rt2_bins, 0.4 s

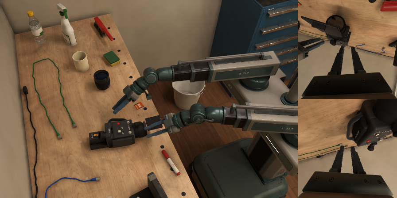R 748 -265 102, 79 9 -61, 13 94 31, 22. L 647 -80 123, 82 -25 -52, 6 93 -35, 24. Camera 863 528 1184, -21 -58 -79, -94 35 -1

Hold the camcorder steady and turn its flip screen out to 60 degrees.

0 128 128 128 128 128 128 184 158 128 123 78 153 143 255
